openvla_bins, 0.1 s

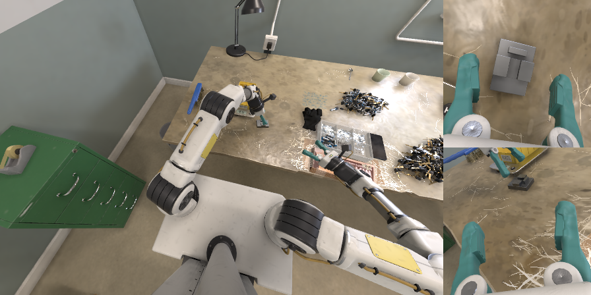R 406 1 664, -54 -63 56, 83 -48 27, 72. L 236 -173 829, 53 41 74, 0 88 -48, 72. Camera 716, 0 -48 -88

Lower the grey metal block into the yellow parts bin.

128 128 128 128 128 128 255 129 132 135 128 128 128 255
